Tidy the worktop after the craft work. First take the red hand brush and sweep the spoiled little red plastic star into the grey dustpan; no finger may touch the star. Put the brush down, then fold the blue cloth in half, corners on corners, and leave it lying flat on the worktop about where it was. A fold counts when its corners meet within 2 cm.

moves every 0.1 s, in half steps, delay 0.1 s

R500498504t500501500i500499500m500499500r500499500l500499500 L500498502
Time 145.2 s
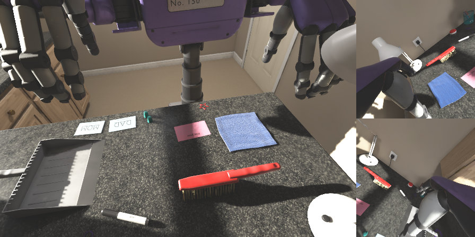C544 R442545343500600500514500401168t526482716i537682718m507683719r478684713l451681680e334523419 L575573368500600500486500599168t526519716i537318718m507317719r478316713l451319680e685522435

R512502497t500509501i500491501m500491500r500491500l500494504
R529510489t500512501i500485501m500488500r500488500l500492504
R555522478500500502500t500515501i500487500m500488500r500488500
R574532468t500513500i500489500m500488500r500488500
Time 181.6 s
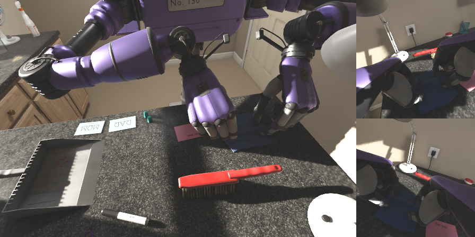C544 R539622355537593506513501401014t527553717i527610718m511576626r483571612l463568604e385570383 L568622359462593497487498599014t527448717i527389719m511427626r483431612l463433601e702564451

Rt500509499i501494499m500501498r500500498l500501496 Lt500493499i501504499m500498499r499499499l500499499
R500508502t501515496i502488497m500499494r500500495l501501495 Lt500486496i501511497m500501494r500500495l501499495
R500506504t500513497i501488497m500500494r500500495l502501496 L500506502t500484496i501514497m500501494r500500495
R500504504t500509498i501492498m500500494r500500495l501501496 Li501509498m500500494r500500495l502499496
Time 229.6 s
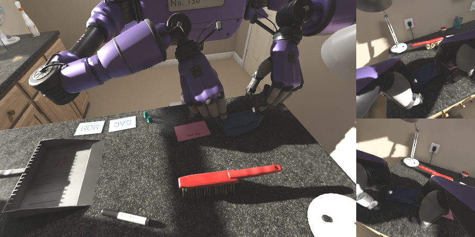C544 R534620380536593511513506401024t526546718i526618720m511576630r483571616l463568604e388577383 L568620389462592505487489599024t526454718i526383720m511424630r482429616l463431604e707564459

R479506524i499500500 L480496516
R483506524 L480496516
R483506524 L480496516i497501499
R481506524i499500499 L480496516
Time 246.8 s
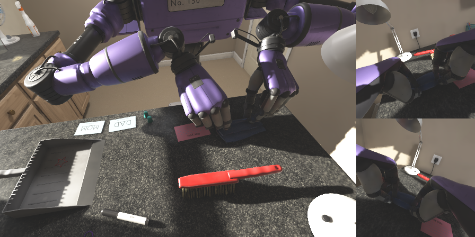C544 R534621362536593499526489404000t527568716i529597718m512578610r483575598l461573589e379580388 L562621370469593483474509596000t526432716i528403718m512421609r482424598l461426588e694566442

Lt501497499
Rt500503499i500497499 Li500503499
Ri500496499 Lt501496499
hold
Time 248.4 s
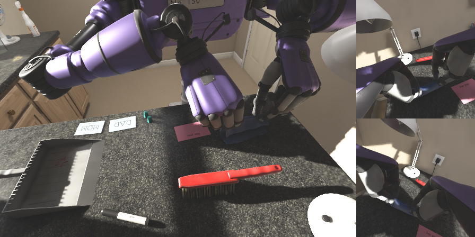C544 R538607352532594513527504404000t527568717i529595719m512579609r482576598l461573589e387569382 L564607359466594496474495597000t526432717i529404718m512421609r482424598l461427589e694555440

R500498504t500510497i501491497 Lt501493498i501506498
Rt500506499i500495499 Lt500495498i500504499
hold
Lt501494498
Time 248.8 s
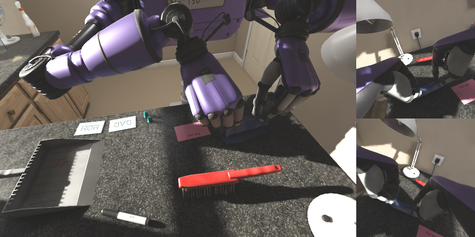C544 R537607352532594513527504404000t527568717i528595719m512579609r482576598l461573589e387569382 L564607359466594494474496597000t526432717i529403719m512421609r482424598l461427589e694556440

Rt500508498i501493498
hold
hold
hold
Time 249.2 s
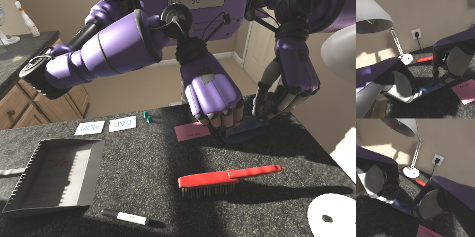C544 R537607352532594513527504404000t527568718i528595719m512579609r482576598l461573589e387569382 L564607359466594494474496597000t526432717i528403719m512421609r482424598l461427589e694556440

hold
R503504492e506504499 L501506494
R506512483e506508499 L504514486
R506518479t500509497i501492497m500500501 L504518482t501493498i501506498
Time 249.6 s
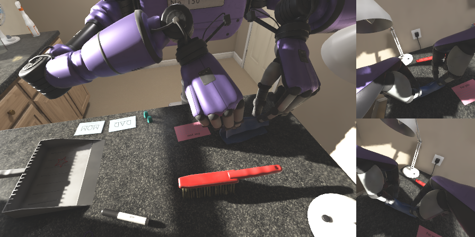C544 R538608351532594512527504404000t527568718i528595719m512579609r482576598l461573589e387569382 L564608358466594494474496597000t526432717i528403719m512421609r482424598l461427589e694556440

R504518482t501511497i502490497 L504516486
R501508494t501513496i502488496 L503508494t501491498i501508498
R500500502t501514495i502486495 Lt501489497i501509497
R500498502t501516495i502485495 Lt501491498i501508498
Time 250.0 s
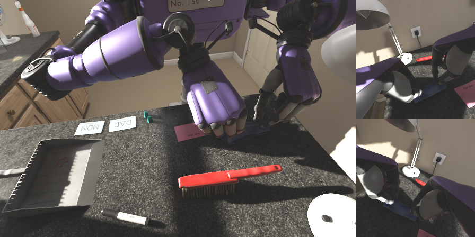C544 R539611348531594513527505404000t527568718i529595719m512579610r482576598l461573589e387570382 L565611355466594495474496597000t526432717i528404719m512421609r482424598l461427589e694558440

Rt501511497i502490497m500500499 Lt501494498i501506498
Rt500508498i501493498
Lt501493498
Ri501492498
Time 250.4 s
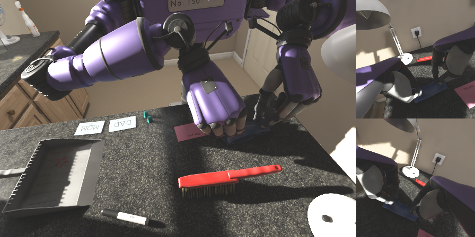C544 R539611347532594513527504404000t527568718i529595719m512579609r482576598l461573589e387570382 L565611355466594494474496597000t526432717i529404719m512421609r482424598l461427589e694558440

Rm499500500
R499504506496500500500 L497504506496500500500
R499514510488500497500t500510497i501492497 L497514510490500497500
R496520520481500494500t501511497i502491497 L496520520483500494500t501492498i501507498
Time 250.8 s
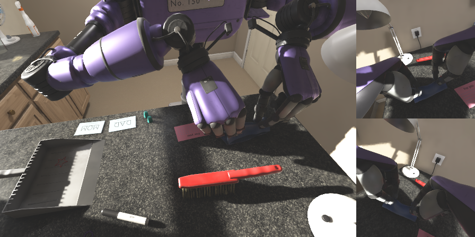C544 R539612348532594511527502404000t526568718i529595720m511579609r482576598l461573589e387571382 L565612356466594493474498597000t526432717i528404719m512421609r482424598l461427589e694559440

R493518527473500493500t501513496i502489496 L491518527473500493500e503528506
R492514535469500490500t501514496i502487496 L490514535467500492500t501491497i501509497
R491514539465500490500t501516495i502485495 L489514539465500490500t501489496i501511496
R492516537465500490500t501517494i503483494e475552527 L490516537465500490500t501487496i502513496
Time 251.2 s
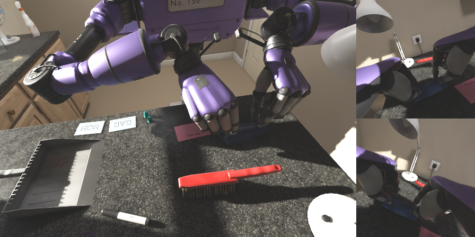C544 R538615352538592491526480406000t527568718i529595720m511579609r482576598l461573589e381578386 L564615360471592473475520595000t526431717i528403719m512421609r482424598l461427589e695563442

R492518535467500492500t501519493i503481493 L488516533467500490500t502485495i503515495
R494514532473498493500 L489512529473500493500t502484495i503516495
R497512528480498496500t501519494 L491510525481500494500e488532497
R498508516488498497500 L494508517489500495500i502516494e491514495
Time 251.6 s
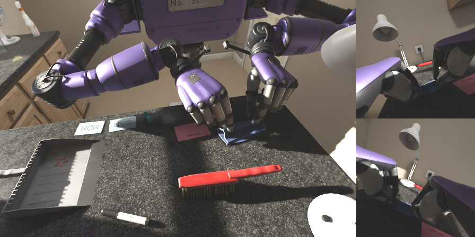C544 R536617357544584469523456413000t527569718i528595720m511579609r482576598l461573589e377589392 L563617365476584452476543587000t527431717i529404719m512421609r482424598l461427589e693574442

R499504508 Lt501483495i502517494e496504498
L498502502
Rt501517494i503483494
Rt501512496i502489496 Lt501489496i502512496
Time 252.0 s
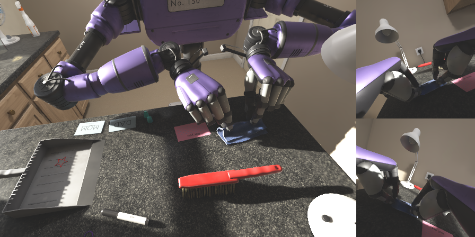C544 R536618358545583466523453415000t527569718i528595720m511579609r482576598l461573589e375592394 L562618366478583448477547585000t526430717i528403719m512421609r482424598l461427589e691576441

Rt500509497i501491497 Lt501493498i501508498
hold
Rt500507498i501493498m500499502r500499501l501499501 Lt501495498i501506498m500501502r500501501l501501501
Rt500499499i500501499m500501506r501496505l502497505 L500496502t500502499i500499499m499502508r500504505l502503506
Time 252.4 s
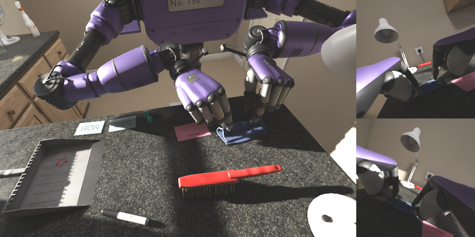C544 R536618358545583467524453415000t527569718i528595720m511579609r482576598l461573589e375592393 L562618366478583449477546586000t526431718i528403720m512421609r482424598l461427589e691576441

R500496502t500491500i499509500m500498515r500498509l501498508 Lt500510500i499492500m499502516r500502509l502504511
Rt500489500i499511500m500497516r500498510l501497508 Lt500511500i499490500m500501510r500502509l501503512
Rt500490500i499510500m500498511r500499506l500499505 Lt500509501i499492501m500500504
Ri499504500m500499506r500500504l500500503 Li499496500m500500504r500500503
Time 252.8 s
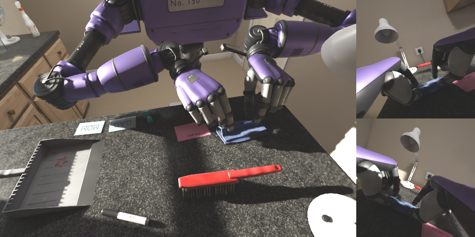C544 R536617358545583467524453415004t527560717i528604720m511576626r483572609l462569598e375592393 L562618366478583449477546586006t526441717i528395719m511423623r482428608l462432601e691575441

Rt499497500r500500504l501500503 Lr500500504l501500502
Rt499497501l501500503 Lm500500504
Rr500499503l501500503 Lm500500503r500500503l501500501
R502498502r500499502l501499502 L498496504r500501503
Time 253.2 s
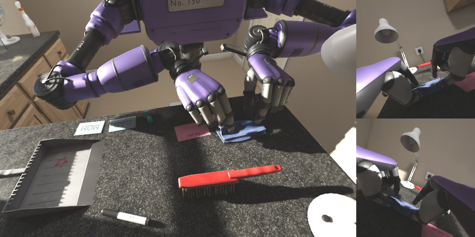C544 R536617358545583467524453415009t526556717i527607720m511576630r483572613l462569602e375592393 L562618366478583449477546586010t526444718i527393719m511424628r482428613l463432604e691575441

R502496502r500499502l501499502
Rt500499500 L500494502
R500494504 L500494502
R500492504i500501500 L500492502i500499500
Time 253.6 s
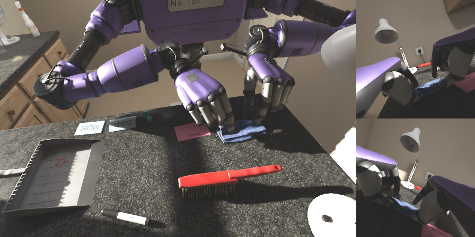C544 R536617358545583467524453415010t526555718i527607720m511576630r483570615l463568604e376592393 L562617366478583449477547586010t526444718i527393719m511424629r483429615l463432604e691575441

R498482502 L500482504
R498466500e501474490 L502466502502500500500t500501500
R490450497506500503500t500499500i499503500 L510452503506500503500t500502500i499498500e513460506
R483442492513500506500 L522444501512500503500
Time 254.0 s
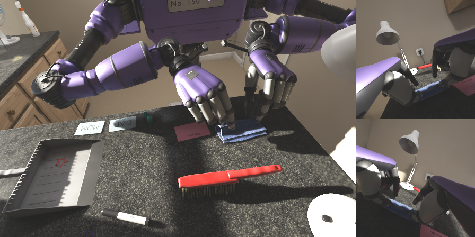C544 R535612357545583467523453415011t526555718i527607720m511576630r483570615l463568604e375589392 L563612366478583450477546586010t526444718i527392719m511424630r483429615l463432604e692573441

R470438482521500506500e482458496 L538438498520500504500e540460537
R457436473529500509500e486486502 L553436498531500508500i500499500e544488551
R446434466535500510500e488488503 L563434497535500510500e546490556
R444434463537500510500 L567434498535502510500e542470551
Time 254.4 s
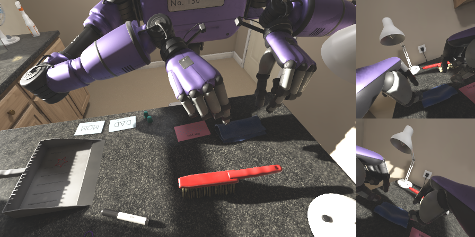C544 R528600354540590483525471408013t526554718i527609719m511576631r483570615l463568604e373581391 L571601366474590466475528593012t526446718i527391719m511423630r483429615l463432604e698565447

R451440468531500510500 L559438499531500510500
R462452478523500507500i500501500m499500500 L544450499523500507500
R475470487513502506500i501501500 L528470501514500504500m499500500
R489486495504502502500 L512488501i500499500
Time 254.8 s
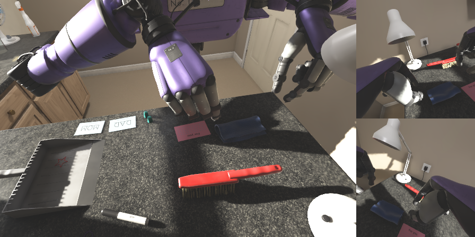C544 R518590349535594504527494404012t526554718i527609719m511576631r483570615l463568604e370571389 L582590367468594487475505597012t526446718i527391719m511423630r483429615l463432604e706557455

Rm499500499 L502496502
Li500499500
Lm499501500
Ri500501500 Li500499501
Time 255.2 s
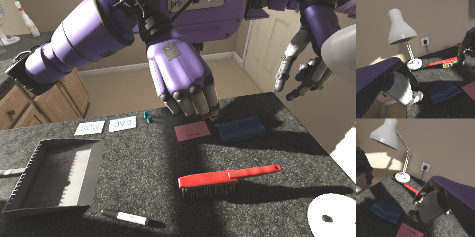C544 R517589349534594505527495404013t526554718i528609719m510577630r483570615l463568604e370569389 L583589367468594487474504597012t526446718i528391719m511423630r483429615l463432604e707556456

R502500504t500504500i501497500m499500500 L496500504t500495500i501502501
R511510509t500505500i501496500 L486510502t500494500i501504500m499500500
R522522517t500505500 L475524503t500494500i501506500
R533538524t500504500i501496500m499500500 L463538504t500495500i501506500m499500500
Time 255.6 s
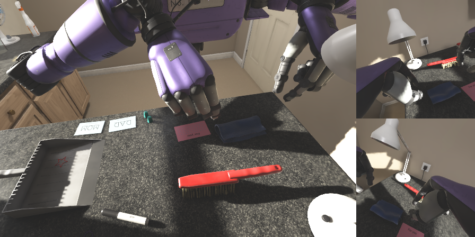C544 R519590350534594504527495404007t526558718i529606719m509577630r483570615l463568604e371570389 L581591367468594487474504597006t526441718i529394720m509424630r483429615l463432604e706557456

R539546527498500502500t500504500 L455544505498498498500t500495500i501505500m499500500
R541548531t500504500i501496500 L451546506t500495500i501506500e463530455
R543544531498500502500t500504500i500496500 L451546506498500498500t500495500i501505500e462528459
R543546531t500504500 L453546505498500498500t500495500i501506500e462532461
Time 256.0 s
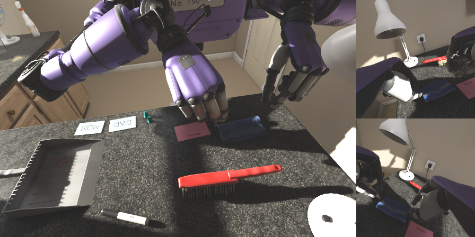C544 R527600355533594504526494404000t526563718i531602720m508577630r483570615l463568604e377575387 L572601367469594486474505596000t526435718i530401720m508424630r483429615l463432604e700561448

R541544529t500504500i500496500 L457546503498500498500t500495500i500506500
R530542520498502500500t500504500i500496500 L468544502t500499499i499502499m501500500
R518538514t500504500i500496500 L480536502496500500500t500494498i500506498m501500498r500500499l500500499
R509532507496500500500t500505500i500496500 L492528503t501488496i502512496m501501494r500500495l501499496
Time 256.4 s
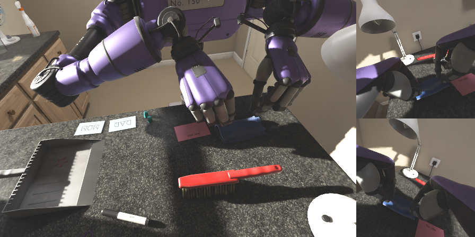C544 R534610359533594502525493403000t526568718i531597720m508577630r483570615l463568604e385581385 L564610367471594485474507596000t526430718i530406720m509424630r483429615l463432604e693567441

R504526502i500496500e495518507 L498522500t502482495i503518494r500500495l501499495
R500520500t500501500i500499500 L502518498498500500500t501489497i502511496m501500494r500500495l502499495
R500516498t500506498i501494498m501499498r500500498l500500498 L502518496t500497499i500503499m501500494r500499495l501499496
R502516500t500507498i500493498m501499494r500500495l500501496 L500516498t500499499i499501499m501500495r500499495l501499496
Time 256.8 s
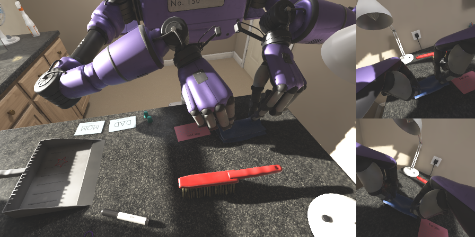C544 R535615359533595501526492404000t527571718i531594720m508577630r483570615l463568604e385584386 L564616367471594484474508596000t527428717i532408720m510424622r483429609l463431598e693571441

R502516500498500498500t501513496i501488496m501499494r500500495l501501495 L500514496t500496498i499505498m500500495r500499495l500499496
R500514498t502518493i502482493m501500494r500500495l501501496 L500512496t501488496i501512496m500499497r499498497l500499497
R498512498m501500494r500501495l501501496 L500512498t502482494i502518493m500499496r499498497l500499497e504508504
R500508500t502518494m501500495r500501495l501501496 L500508500i502517494m501499496r499498496l500499497
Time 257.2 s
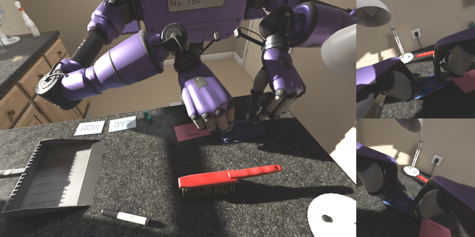C544 R536619358533594500526491404000t526573717i531592719m510576622r483570609l463570598e385587388 L564619365471594484474508596000t526428717i531408719m511424616r483428603l462429594e693573442

Rm501500495r500501495l501501496 Lm501499496l500499497
Ri501483494m501500495r499501495l500501496 Li501517494m500498497r500498497l500499497
R500494502m501500495r499501495l500501496 L500494502m500498497r500498497
R500476502502500500500m500501495r499501496l500501496 L500478502
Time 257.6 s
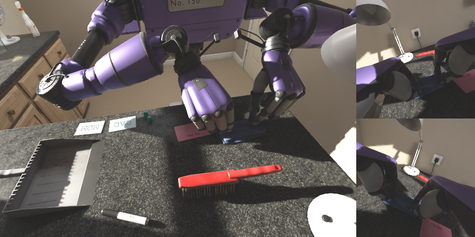C544 R536620358534594500526491404000t526573717i530593720m511576615r483571602l463571593e384588388 L564620365471594484474509596000t526428717i530409720m511422611r482425599l461427590e693573443

R500456502t502517494i502483493m500501497l500501498 L502458502502500500500i502516494m500500499
R492442499504500502500t502509496i501491496m500500503r500500502l501499502e506464487 L506442503504500500500t502491497i501508496m500501503r500501503l501501503
R483438492t501493499i498508500m500496507r500502508l501499506e495460489 L516436504t501506500i498490500m500501506r500501507l501502505
R464432482502500500500t501482501i497519502m500499511r500499508l501497511e474462499 L536434504502502502500t501517501i497480502m500502516r500506512l501504512
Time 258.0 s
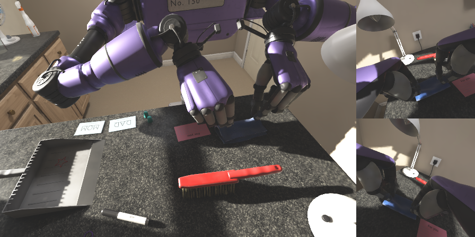C544 R534611358533594502525493404000t525572717i529593719m511576614r483572602l462571592e385583386 L565611365470594485473507596000t525428717i529408719m511422612r483426600l462428591e693569442

R448428476t501483501i498517501m500500508 L552428506502502502500t501518501i498484500m500502514r500503512l501502507
R441424471502498498500i499510500m500500505r500496506l501498507 L561424509502500502500i499491500e545460547
R441426471m499500504r500498505l500500503 L559424509t500504500m499500504r500500504l501500503
R450440478t500499500m499500504r500500504l501500502 L549440508r500500503
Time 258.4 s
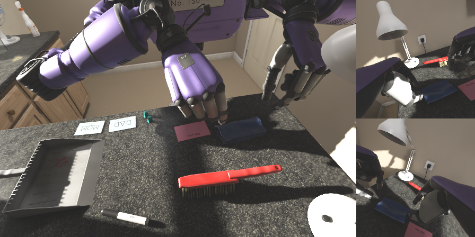C544 R524596352534594503526494404011t526555718i527609720m512575625r483569611l463568603e377574387 L576596367469594485473506596013t526446717i527391719m511424628r483429613l462431600e701561449

R465458486502500500500m499501504r500501503 L536458504502500500500l500500503
R483478492m499501503 L520478502l501501502
R494492497i501499500
Rm499501501r500501501 L498500504500500500500i501500500m499500501l501500501
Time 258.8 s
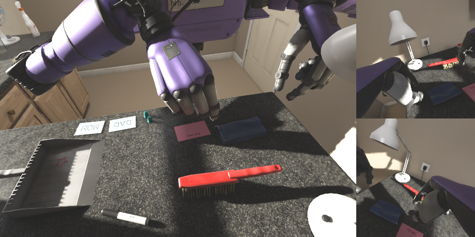C544 R517589349534594505527495404013t526554718i527611720m510576629r483570615l463568604e371569389 L583589367468594486474505596014t526447717i527390720m511424630r483430616l463432604e706556456

L498498504
Lm499500500
Rm499500500
Ri501500500 Lm499500500
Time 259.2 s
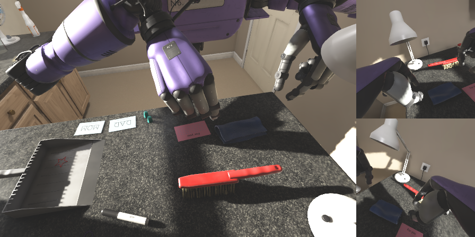C544 R517589349534594504526495404013t526554718i528610720m510576630r483570616l463568604e371569389 L583589367468594486474505596014t526447717i528390720m510424630r483430616l463432604e706556456

Rm498500500
Li501500500m499500500
Ri501500500m498500500 Lm498500500
Ri502501500 Li501499500
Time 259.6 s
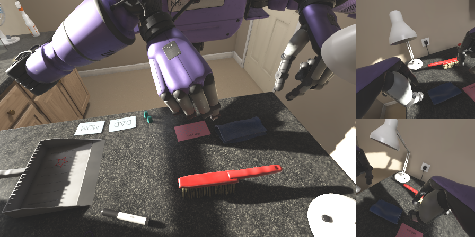C544 R517589349534594504526495404013t526554718i530609720m508576630r483570616l463568604e371569389 L583589367468594486474505596014t526447717i529391720m509423630r483430616l463432604e706556456

Ri500501500m498500500 Li501499500m498500500
Ri500501500 Li502499500
Rm498500500 Lm498501499
Ri500501500
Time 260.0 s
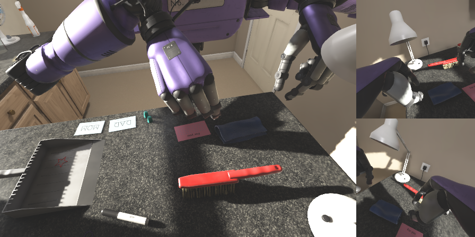C544 R517589349534594504526495404013t526554718i532609720m506577630r483570616l463568604e371569389 L583589367468594486474505596013t526447717i532391719m507423631r483430616l463432604e706556456

Ri501501500m498500500 Li500498500m498501499
Rm498499499 Li501498500
Ri501502500m497499499 Lm498500500
Li501498500
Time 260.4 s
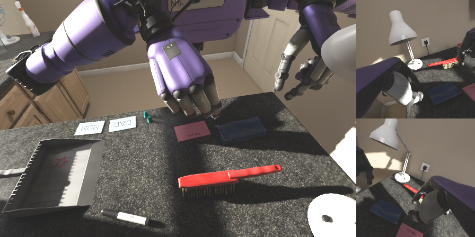C544 R517589349534594504526495404012t526554718i534608719m505577631r483570616l463568604e371569389 L583589367468594486474505596013t526447717i534391719m505424630r483430616l463432604e706556456

Ri501502500m497500500 Lm498500500
Li501498500
Lm498501500
hold
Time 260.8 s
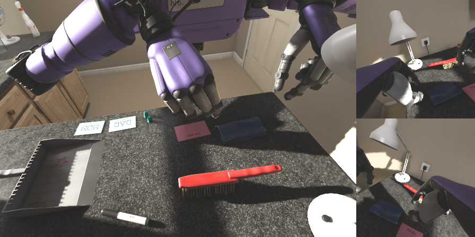C544 R517589349534594504526495404012t526554718i536607719m503577631r483571616l463568604e371569389 L583589367468594486474505596013t526447717i536391719m504423630r483430616l463432604e706556456

Li500499501
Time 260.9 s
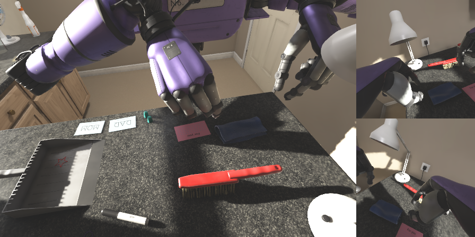C544 R517589349534594504526495404012t526554718i536607719m503577631r483571616l463568604e371569389 L583589367468594486474505596013t526447717i536391719m503424631r483430616l463432604e706556456

hold
hold
hold
Lm499500500
Rr499500500
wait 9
Rr501500500
hold
hold
Lr499500499
done
